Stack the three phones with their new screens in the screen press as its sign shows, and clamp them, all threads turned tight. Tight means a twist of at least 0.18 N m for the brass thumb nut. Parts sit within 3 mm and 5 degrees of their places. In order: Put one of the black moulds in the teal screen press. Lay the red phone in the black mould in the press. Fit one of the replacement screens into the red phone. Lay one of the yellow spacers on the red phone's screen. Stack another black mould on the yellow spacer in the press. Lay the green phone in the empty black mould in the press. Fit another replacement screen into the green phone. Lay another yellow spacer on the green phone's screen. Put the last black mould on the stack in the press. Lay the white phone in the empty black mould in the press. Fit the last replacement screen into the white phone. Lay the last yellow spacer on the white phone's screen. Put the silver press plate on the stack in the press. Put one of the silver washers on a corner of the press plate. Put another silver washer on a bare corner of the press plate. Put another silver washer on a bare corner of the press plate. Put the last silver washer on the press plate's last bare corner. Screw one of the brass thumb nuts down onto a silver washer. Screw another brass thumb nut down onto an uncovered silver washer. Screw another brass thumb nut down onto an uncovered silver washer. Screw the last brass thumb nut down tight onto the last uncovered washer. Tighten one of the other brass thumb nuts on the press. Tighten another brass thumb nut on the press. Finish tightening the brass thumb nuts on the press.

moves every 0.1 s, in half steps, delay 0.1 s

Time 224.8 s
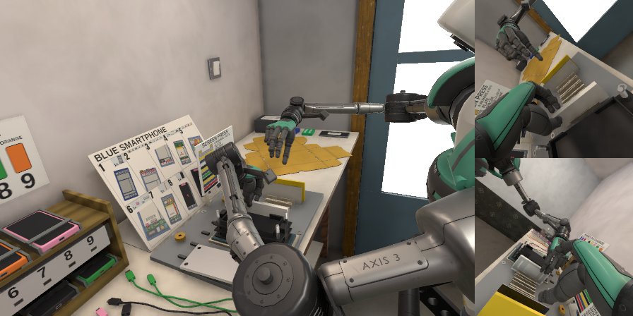C523 R525582443470581450461442429079t515500625i523594625m507594626r490540566l479539560e627562472 L502604418494598519448514415013t515467624i523439625m506439625r490460566l479461560e507571309

L500508500
hold
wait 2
Lt500495500i500505500m500505500
hold
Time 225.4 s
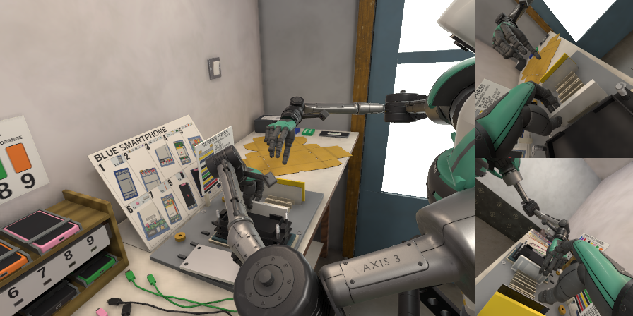C523 R525582443470581450461442429079t515500625i523594625m507594626r490540566l479539560e627562472 L502606418494598519448514415013t515467624i523439625m506439625r490460566l479461560e507572309

Lt500495500i500505500m500505500
Lt500495500i500505500m500506500
Lt500501500i500505500m500501500
Lt500496498i500502499m500502498
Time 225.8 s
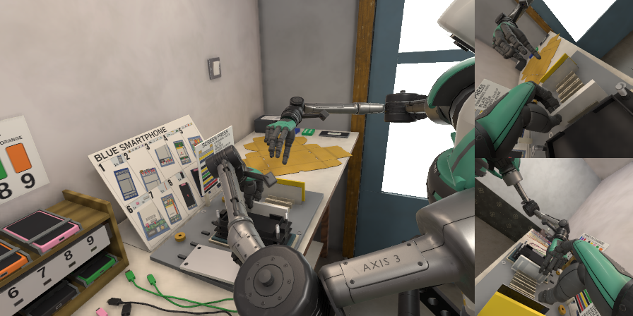C523 R525582443470581450461442429079t515500625i523594625m507594626r490540566l479539560e627562472 L502606418494598519448514415004t515463625i524444626m506444626r490460566l479461560e507572309

Lt501488496i499504498m500505497r500500498l500500498
Lt502479493i498506497m499508496r500500497
L500486500502500499500t502479492i498509496m499509496l501500497
L500464500i498510496m499509495r500500497
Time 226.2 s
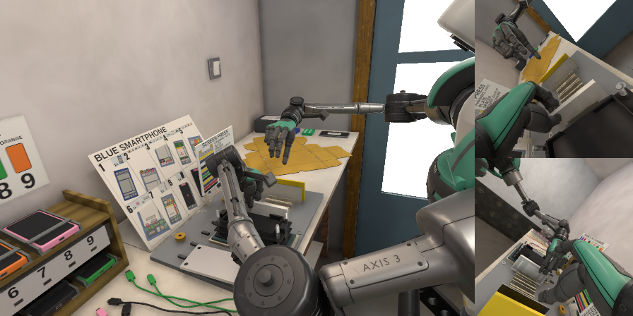C523 R525582443470581450461442429079t515500625i523594625m507594626r490540566l479539560e627562472 L502606418494598519449514415001t515461624i524445625m507445625r490460564l479461558e507572309

L501434502r500500497l501499497
L503410501e485460507
L499406494505500497500r500500497l500500498e488464496
L491424482515500491500l500500498e494488475
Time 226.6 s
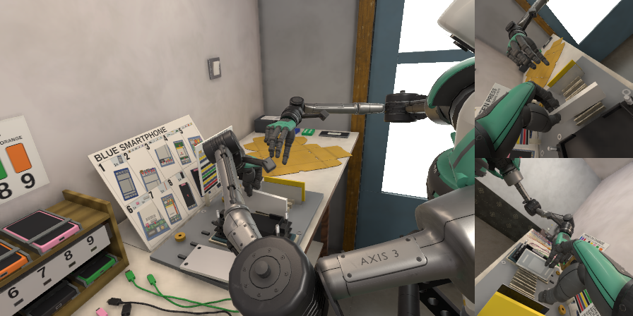C523 R525582443470581450461442429079t515500625i523594625m507594626r490540566l479539560e627563472 L502594418495598520449515416000t515460624i524446625m506446625r490460561l479460555e506567310

R496498490 L485456472526500484500r500499497l500500498e504516457
R489498474497500502500 L482484467531500481500e513536448
R476496449493500504500 L482496467533500482500t503481492m499509496l500499498e517542447
R464496426490500506500 L482502467533502482500r499499498
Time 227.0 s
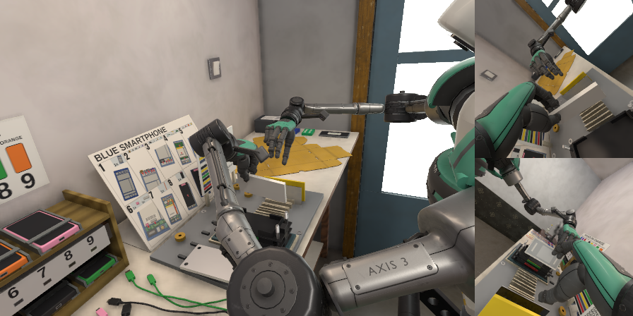C523 R524582441470581449461441429079t515500625i523594625m507594626r490540566l479539560e626563471 L499583414503594535451532419000t515460624i524446625m506446625r490459558l479460553e506568303

R457494411488500507500e467520492 L482502467534502479500
R453490404486500508500e460522489 L480502468534500479500
R453490404486500508500e458524486 L482504467532500480500r500498499l500499499
R456494409486500508500e456528482 L482502467533500482500
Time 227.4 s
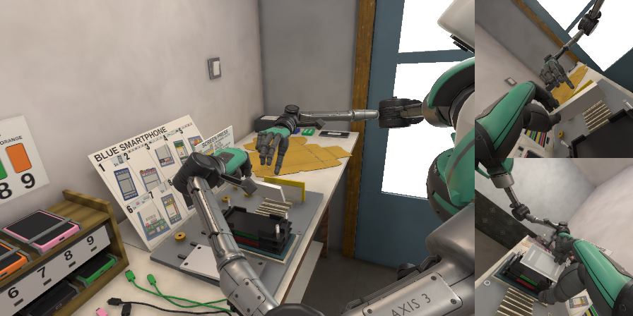C523 R516581424467575443464434434079t515500625i523594625m507594626r490540566l479539560e620567470 L496583408515581556457557430000t515460624i524446625m506446625r490458556l478459551e511578293

R465494428490500506500 L484502470532500483500
R478496453493500504500 L484504474527500483500
R490496476 L490502483520500487500
L494500490512500493500
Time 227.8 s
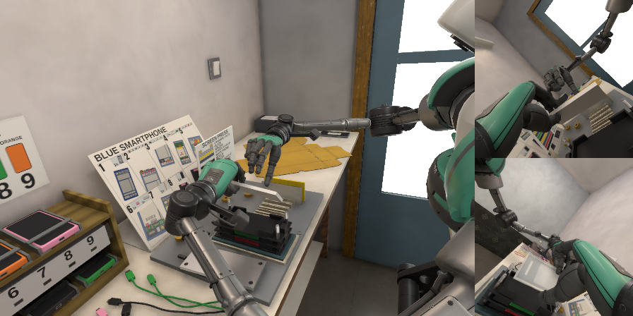C523 R508580409464569437467428439079t515500625i523594625m507594626r490540566l479539560e612571467 L493583402524565573465575444000t515460624i524446625m506445625r490457556l478458550e517586290

L500498496505500497500
hold
R500500500
L500500500
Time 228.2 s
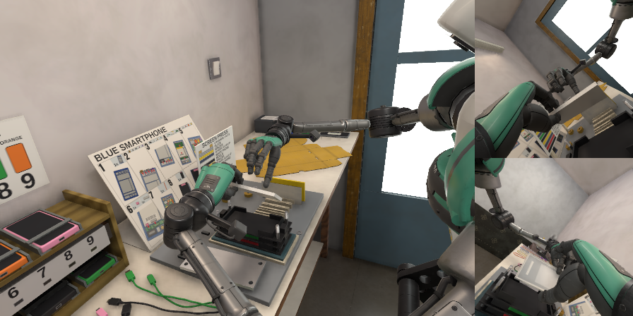C523 R508579408464569437467427440079t515500625i523594625m507594626r490540566l479539560e612572466 L492583401526559576468580449000t515460624i524446625m506445625r490457556l478458550e519588289

hold
R498502497503500501500
R496508490508502502500
R494514483514502503500
R492518479514502503500
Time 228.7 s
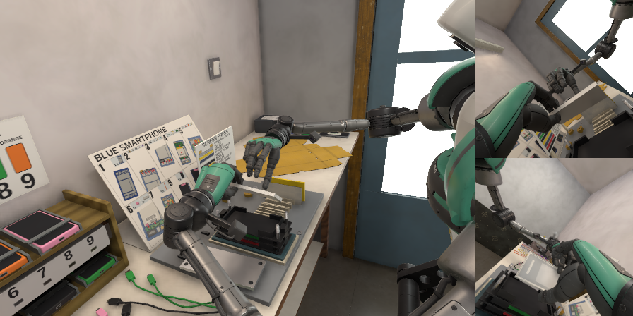C523 R507581407463571440468429437079t515500625i523594625m507594626r490540566l479539560e612572466 L492583401526560576468579449000t515460624i524446625m506445625r490457556l478458550e519588290

R489518478511500503500
R490520483
R491514489
R497508495
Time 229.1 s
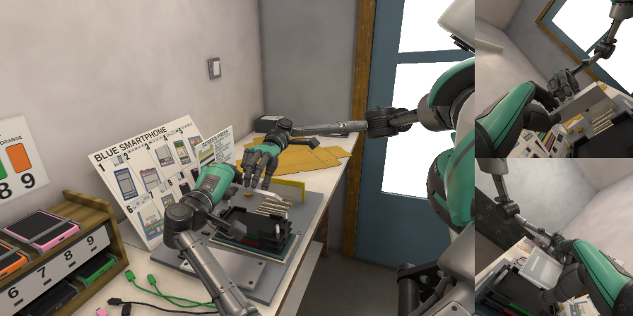C523 R505585403462574444468433433079t515500625i523594625m507594626r490540566l479539560e609572465 L492583401526560576468579449000t515460624i524446625m506445625r490457556l478458550e519588290

hold
hold
hold
Rt500503500i500495500m500495500
hold
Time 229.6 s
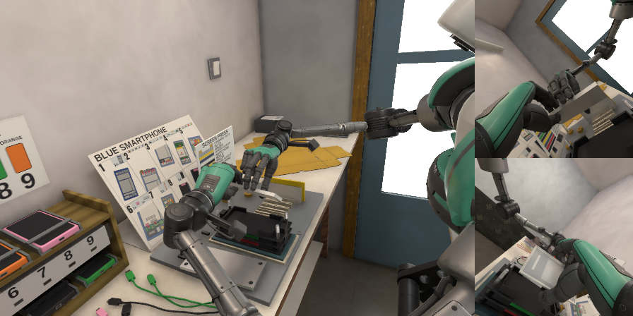C523 R504585403462574444468433433079t515500625i523594625m507594626r490540566l479539560e609572465 L492583401526560576468579449000t515460624i524446625m506445625r490457556l478458550e519588290

Ri500495500m500495500 Li498510496
Rt500503500i500495500m500495500
Ri500495500m500495500
Ri500495500m500495500
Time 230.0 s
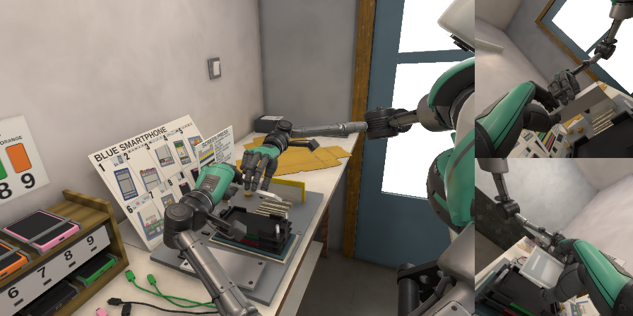C523 R505585403462574444468433433068t516504625i523587625m507587626r490540566l479539560e609572465 L492583401526560576468579449000t515460624i524446625m506445625r490457556l478458550e519588290

Rt499503500i500495500m500495500
Ri500495500m500499500
Rt500499500i500499500
Rt501516499i500492499m499492498r500500499l500501499
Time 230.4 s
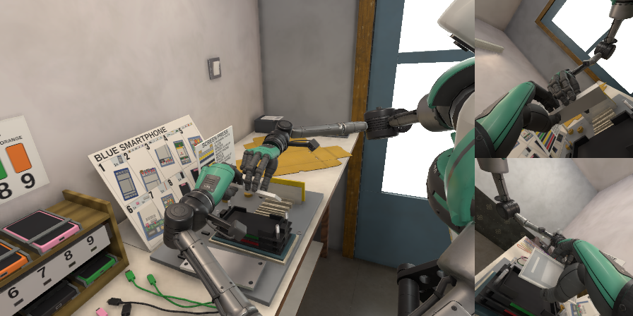C523 R504585403462574444468433433064t515505625i524583625m507584626r490540566l479539560e609572465 L492583401526560576468579449000t515461624i524446625m506446625r490457556l478458550e519588290

Rt503534495i499484498m499483496r500500497l501500497
Rt504546489i498477496m499477493
Rt503544490m500478494r500500497l501500497
Rt503546488i498474495m500475493r500500497l501500497
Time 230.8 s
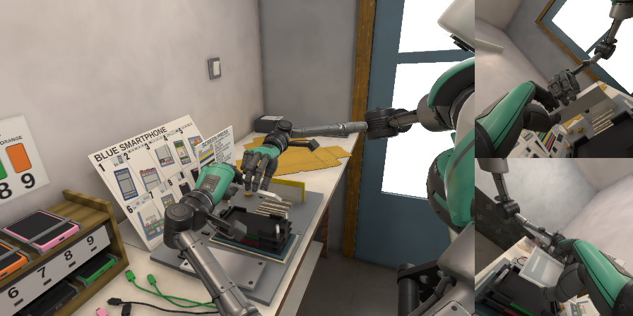C523 R504585403462574444468433433060t516508625i524583625m506583625r490540563l479539557e609572465 L492583401526560576468579449000t515460624i524446625m506446625r490457556l478458550e519588290

Rr500500497 Lt504481492i497511495
Rr500500497l500500498
Rr500500497l500500498
Lt502490497i499505498m500504498
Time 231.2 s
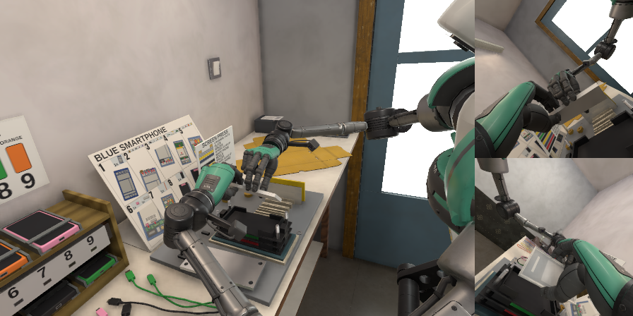C523 R504585403462574444468433433059t515508625i524582625m507583625r491540560l479539554e609572465 L492583401526560576468579449000t515461624i524446625m506446625r490457556l478458550e519588290

Rr499501498l500501498 Lt500499500i501500500m500499500
Lt500501500i500499500
Lt500501500i500498500m500498500
Rr500501499l500501499 Lt500502500i500498500m500498500
Lt500502500i500497500m500497500
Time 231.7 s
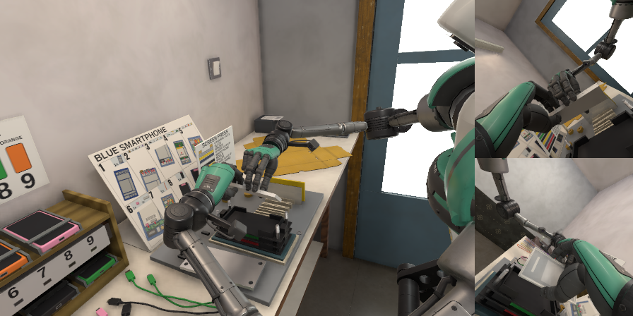C523 R504585403462574444468433433059t515508625i524582625m507582625r490540557l479540552e609572465 L492583401526560576468579449004t515463624i524444625m506443625r490457556l478458550e519588289

Lt500507500i500493500m500493500r500502504l500501503
Rr500502499l500501499
Li500495500r500502507l501502506
Lr500500504l500501503
